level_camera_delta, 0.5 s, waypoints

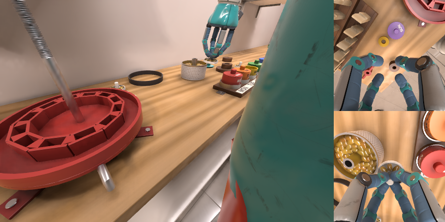R 154 68 445, -10 99 10, -7 9 -99, 6, tips 0 -9 123, 11 0 123, 0 10 123, -9 0 123. L -295 -18 26, 0 100 0, 82 0 57, 30, tips 0 21 123, 21 0 123, 0 -22 123, -22 0 123. Base. Head -54 34. Camera 172, 0 56 83, 100 0 0

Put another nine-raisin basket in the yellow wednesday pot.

R635502538500500500494t500510494i482500489m501482489r516500490 L500500500500500500499t500499500i500500500m500499499r500500500 B500500500
